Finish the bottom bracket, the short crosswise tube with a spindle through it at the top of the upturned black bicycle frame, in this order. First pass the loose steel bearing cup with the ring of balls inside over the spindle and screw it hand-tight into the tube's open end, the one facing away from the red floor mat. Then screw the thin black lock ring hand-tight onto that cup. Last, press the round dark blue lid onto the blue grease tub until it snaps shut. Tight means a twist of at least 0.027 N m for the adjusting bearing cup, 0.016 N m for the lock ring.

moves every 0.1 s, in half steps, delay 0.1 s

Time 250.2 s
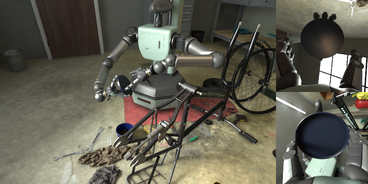C531 R473639507582446481554584492126t500421643i523577645m500579644r477576645e428640601 L481634505418554520479505402126t500590636i523412637m500411637r477412638e616594498

Ri500494502m500481506 L476520507
L478518507
L482512505
L488506503
hold
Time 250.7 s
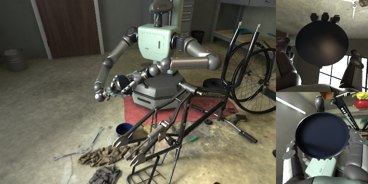C531 R473640507582446481554584493126t500421643i523577645m500579644r477576645e428640601 L475640506418554520479505402126t500590636i523412637m500411637r477412638e609596495

L500498502
hold
Lt500496502i500501501m500503502r500501501
Li500504503m500504503r500504503
L498500502500500498500t500493504i500501500m500502501r500501500
Lt500498501i500500501m500502501r500501500
Lt500496503i500503502m500504503r500503502
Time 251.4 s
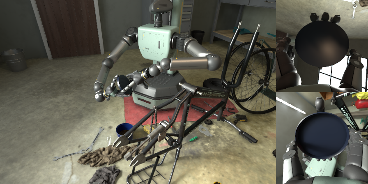C531 R473640507582446481554584492126t500421643i523577645m500579644r477576645e428640601 L475640506419555520479505402126t500586639i523414639m500414639r477414639e609596495

L500498500t500494504i500507505m500507505r500507505
Lt500491505i500510506m500510506r500510506
Lt500489505i500511506m500512505r500511506
Lt500493502i500512504m500508502r500510504
Lt500503498i500510502m500501500r500509502
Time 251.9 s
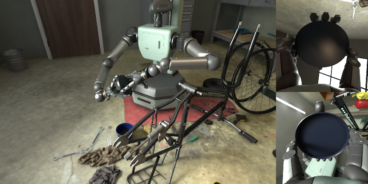C531 R473640507582446481554584493126t500421643i523577645m500579644r477576645e428640601 L475640506419555520480505402126t500579642i523423645m500421644r477424645e609596495

Lt500498501i500499499m500502501r500498499
Ri500495502m500480507r500497502 Lt500490505i500499501m500505503r500499500
Lt500482507i500501501m500508503r500501501
Lt500485506i500505502r500505502
Lt500485506i500509504m500512505r500508504
Lr500509504
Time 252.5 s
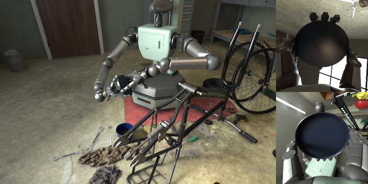C531 R473640507582446481554584493126t500421643i523577645m500579644r477577645e428640601 L475640506419555520479505402126t500579643i523424646m500422644r477424645e609596495

hold
Li500507503r500507503
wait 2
Rt500509504i500498501m500490504r500499500
Rt500501500i500500501m500500501r500500501
Rt500499500i500501500m500501500r500501500
Rt500499499i500500499m500500499r500501499
Ri500500499m500500499 Lt500484506i500506502r500505502
Rt500499500i500501499r500501499
Rt500495497i500506496m500505497r500505497
Rt500491493i500509494m500508494r500509494
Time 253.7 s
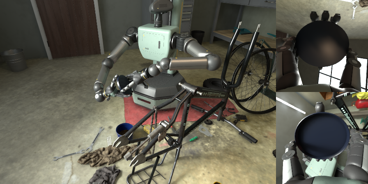C531 R473640507582446481554584493126t500419641i523579644m500581642r477578644e428640601 L475640506419555520479505402126t500579643i523425646m500422645r477424646e609596495

Ri500510493m500508494r500510493
Rt500494496i500506496m500504497r500507495
hold
hold
hold
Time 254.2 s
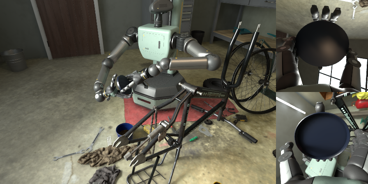C531 R473640507582446481554584492126t500410635i523588637m500589637r477589637e428640601 L474640506419555520480505402126t500579643i523425646m500422645r477424646e609596495

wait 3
R494504504
R480512507
R469518508
R469520510500502500500
R467524516502506504500
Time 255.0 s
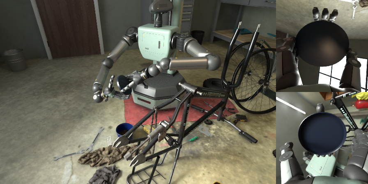C531 R468643508582446481554584492126t500410635i523588637m500589637r477589637e428639601 L474640506419555520480505402126t500579643i523425646m500422645r477424646e609596495

R461530524504510508500
R454540533503516512500
R445552547505526518500
R435560556507532522500
R432564560508534527500
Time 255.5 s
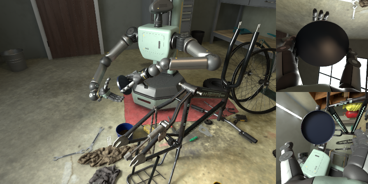C531 R453656518583459462540591487126t500410635i523588637m500589637r477589637e419640619 L474640506419555520479505402126t500579643i523425646m500422645r477424646e609596495

R434564558508534527500
R434564558509534525500
R432564560509534525500e491502588
R432566560508534527500e497500584 Lt500483506i500505502m500512505
R434566558506534526500
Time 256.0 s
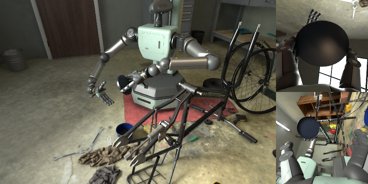C531 R435675533573482434512598486126t500410635i523588637m500589637r477589637e414640645 L474640506419555520479505402126t500579643i523424646m500422645r477424646e609595495

R436564558507534524500
R439560556509532525500
R439560554509532525500
R447552545507528520500
R462540534505520514500
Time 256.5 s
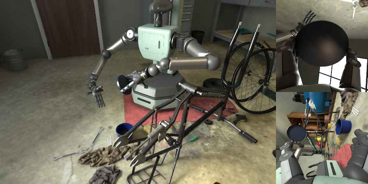C531 R418692547552501414486599493126t500410635i523588637m500589637r477589637e416638664 L474640506419555520479505402126t500578643i523424646m500422645r477424646e609596495

R479522519502512508500
R492508508500506504500
Lm500514505r500504501
hold
hold
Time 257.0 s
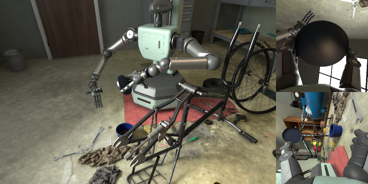C531 R414695549547504412482598495126t500410635i523588637m500589637r477589637e417638667 L474640506419555520480505402126t500578643i523424646m500422645r477424645e609596495

hold
L494518500494504494500
L486542499489510485500
R500498502 L480560501485514477500
L476570501484516473500
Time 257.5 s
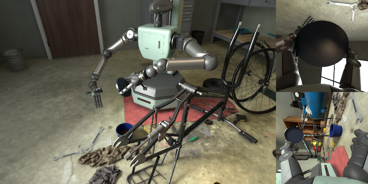C531 R415695549547504412482598495126t500410635i523588637m500589637r477589637e417638667 L472648506426564521473501404126t500578643i523424646m500422645r477424645e600595493

L474574500484518473500
L474576500484518473500e404490490
L474576500484518473500e402488496
R500498500 L474576502482518473500
L474576502482518471500
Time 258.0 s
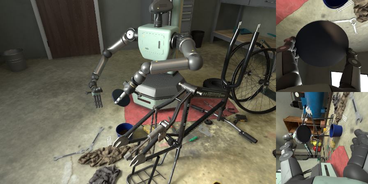C531 R414695549547504412482598495126t500410635i523588637m500589637r477589637e417638667 L465669506449583521456495410126t500578643i523424646m500422645r477424645e575593492

L474576502482516471500
L474574500484516473500
L474576502484518473500
L474576502482518473500
L474576502482516473500
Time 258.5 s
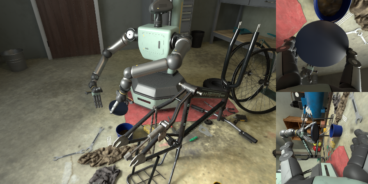C531 R414695549547504412482598495126t500410635i523588637m500589637r477589637e417638667 L458691507476596513440496420126t500578643i523424646m500422645r477424645e545595500

L474576502484516473500
L476574503483518475500
L480560501485514479500
L484542501489510485500
L492520500
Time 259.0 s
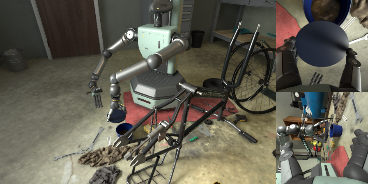C531 R414695549547504412482598495126t500410635i523588637m500589637r477589637e417638667 L453708507497600503430500429126t500578643i523424646m500422645r477424645e523602517

L498504500
L500498498
L500498502498500500500
hold
L502498498
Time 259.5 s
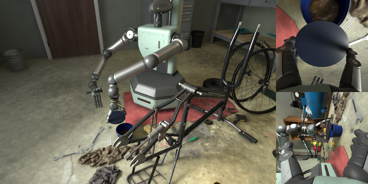C531 R414695549547504412482598495126t500410635i523588637m500589637r477589637e417638667 L452710507499600500428499430126t500578643i523424646m500422645r477424645e518604522

L513502487
L524508471502500498500
L537514454502500496500
L547516445502500494500
L550518443502500494500
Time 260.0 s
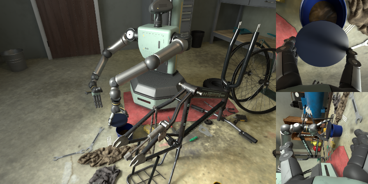C531 R414695549547504412482598495126t500410635i523588637m500589637r477589637e417638667 L460713498502600502429503430126t500578643i523424646m500422645r477424645e521606520

L545518449502500494500i500504502r500505502
L532518462502500494500
L524520475
L517524485502500496500e482534533
L511520487502500496500e480536541
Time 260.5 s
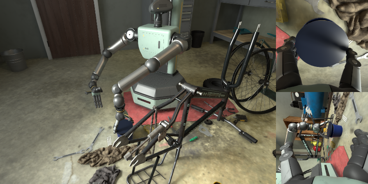C531 R414695549547504412482598495126t500410635i523588637m500589637r477589637e417638667 L468719488507600504429508430126t500578643i523424646m500422645r477424645e519613524

Le486524529
L502500498
hold
hold
hold
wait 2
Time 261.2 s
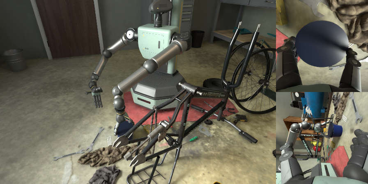C531 R414695549547504412482598495126t500410635i523588637m500589637r477589637e417638667 L468720487508600505429509430126t500578643i523424646m500422645r477424645e517615527

L504498500
hold
hold
hold
L502502502
L502506502
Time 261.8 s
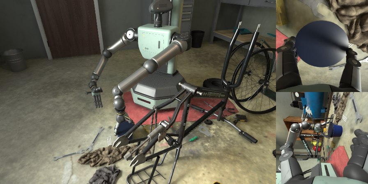C531 R414695549547504412482598495126t500410635i523588637m500589637r477589637e417638667 L469720487507600505429509430126t500578643i523424646m500422645r477424645e518616527

L500508504
L500508502e502508506
Le500504502
hold
hold
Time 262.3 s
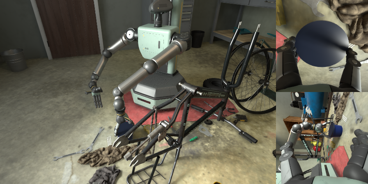C531 R414695549547504412482598495126t500410635i523588637m500589637r477589637e417638667 L468722488508600505429509430126t500578643i523424646m500422645r477424645e517617528

L506498502
L508498506
L510496509
L508496508
L508498504
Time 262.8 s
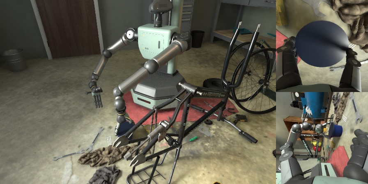C531 R414695549547504412482598495126t500410635i523588637m500589637r477589637e417638667 L470722489507600505429509430126t500578643i523424646m500422645r477424645e519615526

L508500506
L510502507498498502500
L504498504494500506500i500504501m500515505r500506502
L502496502491500510500
L500496502493500510500
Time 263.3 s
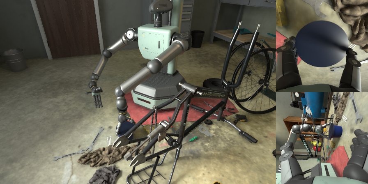C531 R414695549547504412482598495126t500410635i523588637m500589637r477589637e417638667 L471722490504600501429503430126t500578643i523424645m500422645r477424645e526610516

L500500502496500506500
hold
L500502498
L500504498
hold
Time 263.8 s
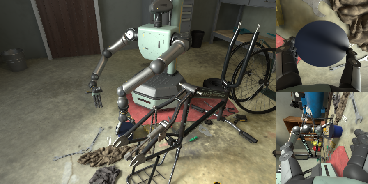C531 R414695549547504412482598495126t500410635i523588637m500589637r477589637e417638667 L471723490502600499429500430126t500578643i523424645m500422644r477424645e528610514

hold
hold
L502500502502500502500t500480507i500505502m500517506r500507503
Lt500468508i500511504m500523507r500513505
L502504500502500502500t500466508i500512504m500524507r500514505
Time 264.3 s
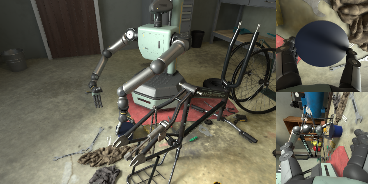C531 R414695549547504412482598495126t500410635i523588637m500589637r477589637e417638667 L471724490501600499429500430126t500578643i523424645m500422644r477424645e529610514

L500508500t500464508i500514505m500526508r500516505
L502512500t500465508m500527508
L502516502
L504520502
L504524502t500467508i500520507m500523508r500519506
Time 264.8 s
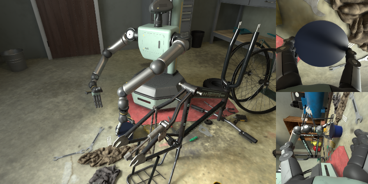C531 R414695549547504412482598495126t500410635i523588637m500589637r477589637e417638667 L470724489500600500429500430126t500577644i523423645m500421644r477423645e528611514

hold
hold
L504512502
L504502504
L504496502
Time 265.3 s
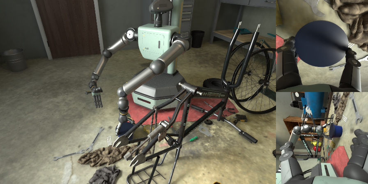C531 R414695549547504412482598495126t500410635i523588637m500589637r477589637e417638667 L470724489500600500429500430126t500577644i523424646m500421644r477424645e528611514

L504492502
L502486502i500518505m500521507r500517505
L500482500
L500486500
hold
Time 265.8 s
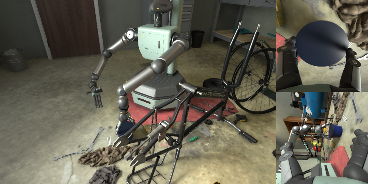C531 R414695549547504412482598495126t500410635i523588637m500589637r477589637e417638667 L471721490500600500429500430126t500578644i523425646m500422645r477425646e530609512

hold
Lt500464508i500516505m500519506r500515505
hold
L500490500
L500480500
L502476500
L502480500
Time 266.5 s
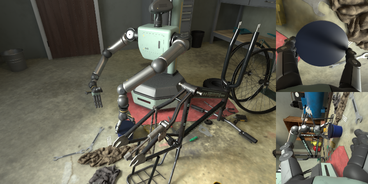C531 R414695549547504412482598495126t500410635i523588637m500589637r477589637e417638667 L471718490500600500429500430126t500577644i523425646m500422645r477424646e531606511

L502492500
L500508502
L500518502
L500520500
L502516498
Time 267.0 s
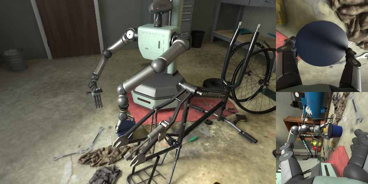C531 R414695549547504412482598495126t500410635i523588637m500589637r477589637e417638667 L471720490500600500429500430126t500577644i523425646m500422645r477424646e530608512

L502514500
hold
hold
L500498500
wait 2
L500502500
